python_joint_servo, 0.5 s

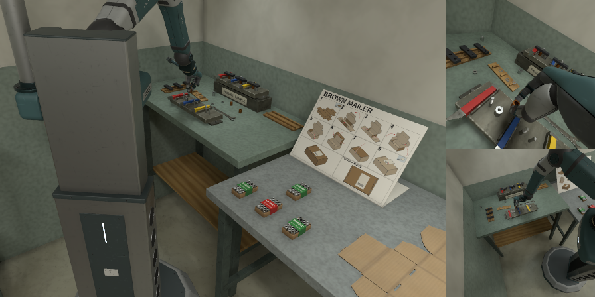R joints 18 58 98 -17 26, 657 -168 949, 19 21 -96, 78 -63 1, 2, tips 15 34 124, 16 58 125, 7 44 63. Torso joints 820. Base. Camera -932 -358 1536, 87 1 -50, 4 -100 4
arm.servo_j([0.321, 1.011, 1.713, -0.292, 0.452])
arm.gripper.move(0.002)
arm.move_thumb(0.015, 0.034, 0.124)
arm.move_index(0.016, 0.058, 0.125)
arm.move_middle(0.007, 0.044, 0.063)
torso.move(0.820)
base.move(0.000, 0.000, 0.000)

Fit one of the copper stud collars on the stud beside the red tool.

arm.servo_j([0.250, 1.039, 1.638, -0.252, 0.454])
arm.gripper.move(0.000)
arm.move_thumb(0.016, 0.046, 0.121)
arm.move_index(0.018, 0.048, 0.122)
